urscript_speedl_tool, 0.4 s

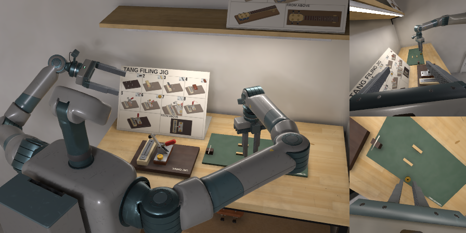R 242 1040 1285, 0 100 -1, 98 0 22, 32. L -274 810 1496, 94 34 -8, -11 8 -99, 128. Base. Camera 1114, -3 55 83, 100 6 0

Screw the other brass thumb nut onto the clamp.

speedl(in_tool([0.001, 0.001, 0.105, 0.00, 0.01, -0.02]), a=5) # right
rq_move(174) # right
speedl(in_tool([0.000, 0.001, -0.001, 0.00, 0.00, 0.00]), a=5) # left
rq_move(0) # left
set_base([0.000, 0.000, 0.000])
